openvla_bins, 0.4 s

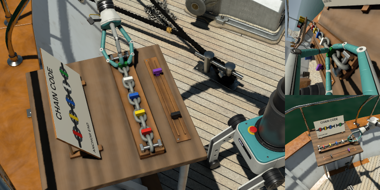R -74 -113 1430, 27 96 -11, -7 14 99, 29, tips 0 -19 195, 20 -5 197, -24 -4 197. Base. Camera 1928, -1 -61 -79

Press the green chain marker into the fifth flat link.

128 120 117 128 128 128 49 128 126 129 131 132 129 124 132 129 128 128 128
